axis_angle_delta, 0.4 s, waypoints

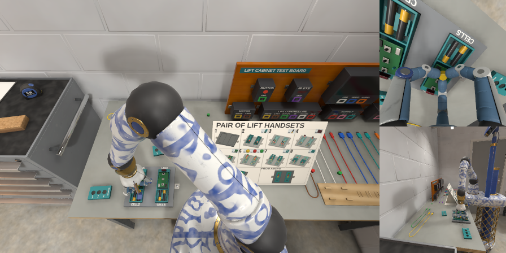R 255 370 28, -1 1 -100, 2 100 1, 12, tips 0 -14 132, 13 7 132, -13 6 132. Base. Camera 12 151 794, 58 0 -82, 0 -100 0

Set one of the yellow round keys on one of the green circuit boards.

position: 0.0 0.0 0.1; gripper: 1.7; thumb: 0.0 -0.2 0.0; index: 0.2 0.1 0.0; middle: -0.2 0.1 0.0
base: 0.0 0.0 0.0
